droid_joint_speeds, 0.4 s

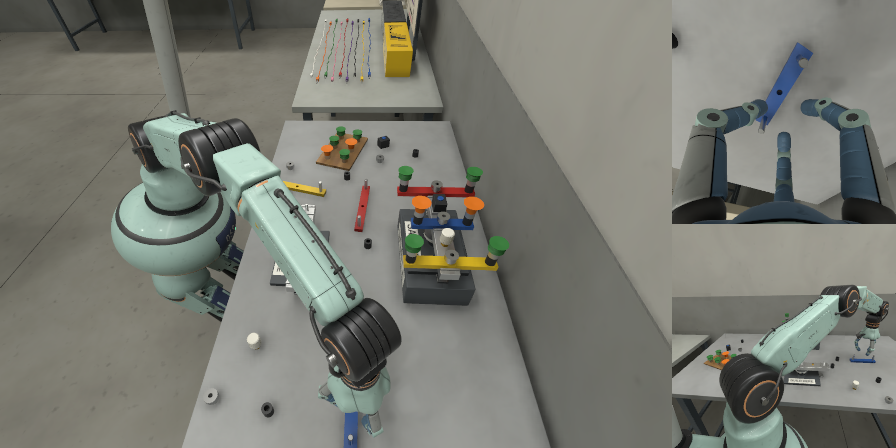R joints 46 56 47 7 70 -49, 453 -488 71, 0 0 -100, 100 1 0, 44, tips 0 -30 146, 26 15 146, -26 15 146. Torso joints 246. Base. Camera 451 -675 723, -8 68 -73, 100 8 -3

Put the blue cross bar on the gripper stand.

[0.00, 0.02, -0.01, 0.00, -0.01, 0.00, 0.69, 0.000, 0.000, 0.000, 0.000, 0.000, 0.000, 0.000, 0.000, 0.000, 0.000, 0.000, 0.000, 0.000]
